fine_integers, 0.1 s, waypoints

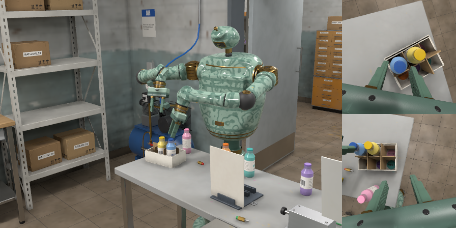R 441 -222 243, 34 9 -94, 25 -97 0, 47. L 544 -42 168, 29 -23 -93, -63 -78 0, 44. Base. Camera 1972 1072 765, -76 -59 -26, -61 79 -3
44138,-22195,24340,-30234,-3910,-5441,4670,54356,-4229,16792,27967,-9969,5416,4405,0,0,0

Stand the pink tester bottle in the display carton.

41882,-17622,23340,-29293,-7113,-5028,4954,52893,954,20792,28509,-8610,5491,4405,17,6,1
